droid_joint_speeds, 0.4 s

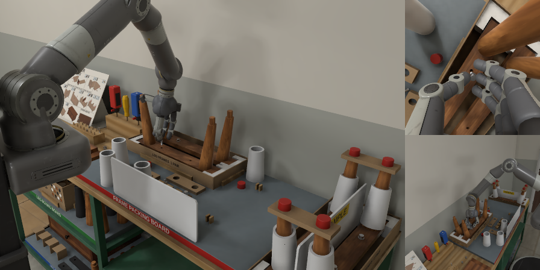R joints -11 54 16 87 -16 47 -25, 619 281 907, -5 18 -98, 81 58 6, 9, tips 0 -16 176, 30 10 177, 0 16 179, -30 10 177. Torso joints 857. Base. Camera -206 -923 1515, 60 70 -39, 75 -66 0

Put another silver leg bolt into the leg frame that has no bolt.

[0.00, 0.04, -0.01, -0.01, 0.00, -0.03, 0.01, 1.00, 0.000, 0.000, 0.000, 0.000, 0.000, 0.000, 0.000, 0.000, 0.000, 0.000, 0.000, 0.000, 0.000, 0.000, 0.000, 0.000]
